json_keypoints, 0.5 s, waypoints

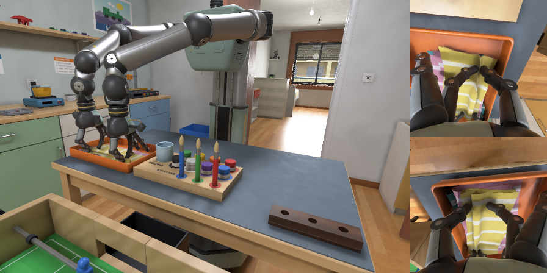R 645 -153 28, -4 0 -100, -99 -16 4, 27, tips 0 -23 144, 23 102 129, 0 22 146, -23 102 129. L 634 33 30, -3 0 -100, 99 17 -3, 0, tips 0 10 146, 23 -90 139, 0 -7 148, -23 -89 140. Base. Camera 1026 658 318, -77 -56 -29, -59 80 2
{"right": {"points": [649.1, -152.5, 147.7, 667.8, -149.1, 26.9, 621.7, -156.6, 28.6], "thumb": [0.0, -22.6, 144.2], "index": [23.0, 102.4, 129.2], "middle": [0.0, 21.9, 146.3], "ring": [-23.0, 102.2, 129.5]}, "left": {"points": [638.0, 32.8, 150.0, 643.7, 34.4, 29.7, 624.0, 31.1, 30.4], "thumb": [0.0, 10.2, 146.1], "index": [23.0, -90.0, 139.3], "middle": [0.0, -7.1, 148.2], "ring": [-23.0, -89.3, 139.7]}, "base": [0.0, 0.0, 0.000]}

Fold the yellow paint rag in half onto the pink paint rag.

{"right": {"points": [650.6, -151.9, 143.8, 666.5, -149.1, 22.4, 617.8, -157.0, 25.9], "thumb": [0.0, -25.1, 145.2], "index": [23.0, 102.7, 129.7], "middle": [0.0, 21.9, 146.4], "ring": [-23.0, 102.1, 129.6]}, "left": {"points": [634.8, 32.5, 148.8, 640.4, 34.1, 28.5, 620.7, 30.8, 29.2], "thumb": [0.0, -4.0, 140.0], "index": [23.0, -87.6, 140.9], "middle": [0.0, 14.7, 137.3], "ring": [-23.0, -84.8, 142.3]}, "base": [-0.1, 0.2, 0.000]}
